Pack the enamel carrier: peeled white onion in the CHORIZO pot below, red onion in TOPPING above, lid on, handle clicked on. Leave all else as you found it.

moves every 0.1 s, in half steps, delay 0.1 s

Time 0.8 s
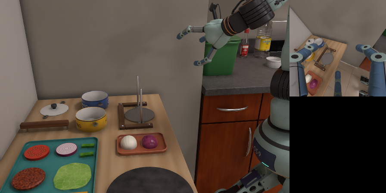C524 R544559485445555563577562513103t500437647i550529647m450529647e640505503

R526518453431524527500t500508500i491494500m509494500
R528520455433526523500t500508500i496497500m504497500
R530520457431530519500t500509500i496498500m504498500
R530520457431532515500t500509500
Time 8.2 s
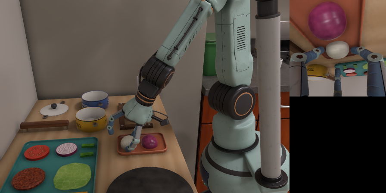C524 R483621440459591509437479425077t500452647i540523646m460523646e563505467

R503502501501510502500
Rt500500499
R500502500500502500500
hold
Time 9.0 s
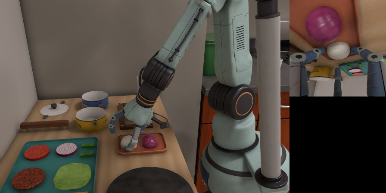C524 R483621440460591514430479432077t500453646i540524646m460523646e562505466

R494498496499464498500t500508500i491494499m510495499
R494498494500458500500t500515498i482489496m519489496
R494502496501466502500t500501500i500500501m500499500
R497504497501480502500t500495500i507504501m493504501
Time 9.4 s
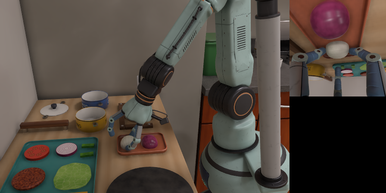C524 R482621439459591503449479417061t500459646i533519645m468519645e564504467

Rt500494501i509503501
hold
hold
hold
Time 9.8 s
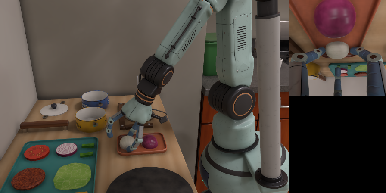C524 R482621438458591499457479412073t500455647i539523646m462522646e565504467

Rt500505500i496497500m505497500
Rt500512500i490494500m510494500
hold
Rt500502499i497498499m503498499
Rt500505498i492492497m506496498
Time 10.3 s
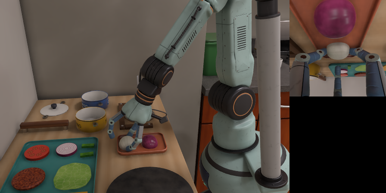C524 R482622438458591499456479412060t500462647i534522647m469518646e565504467

Rt500511496i485488495m511493496
Rt500513496m512493496
Rt500516496i484486495m511494496
Ri486484495m506497498
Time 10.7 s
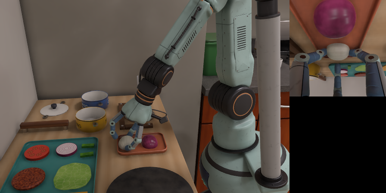C524 R482622438458591499456479412050t500463646i530522646m479512643e565504467

Ri488483495
Ri488481495
R498496501
R498478501
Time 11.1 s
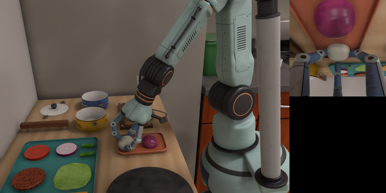C524 R482622438458591499456479412045t500464646i530523646m484509641e565504467

R499458504
R494434519501504502500i488481494
R483420537504508505500
R469424560504510507500
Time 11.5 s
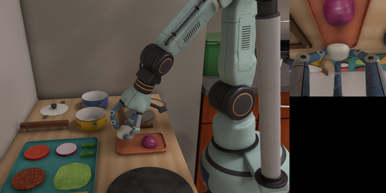C524 R480610441457590501455479413045t500463646i530522646m485509641e571504469

R457436581502514508500
R451454596500514506500i488480494
R449468603498514507500
R446480606496514506500
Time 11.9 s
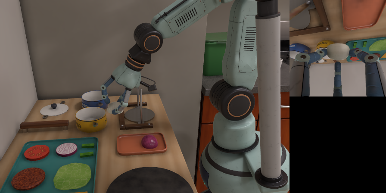C524 R471598460452588505448477418046t500463646i531522646m485509641e579504466

R446488606496514506500
R445496608497514503500
R445502608496514499500
R445508608497516497500
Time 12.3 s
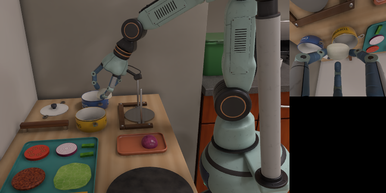C524 R459595483451587506441472424046t500463646i531522646m485509641e569504460

R446514606498516494500i489480494
R447520603499516490500
R451524596500516487500
R461526576503514489500
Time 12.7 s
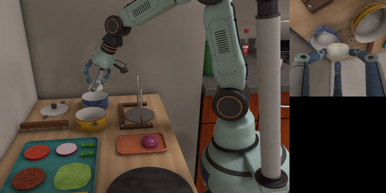C524 R447598506457590508431474432046t500463646i532521646m485509641e550507465

R473524553505510490500
R484518528506508492500
R492514513
R497508505502502499500
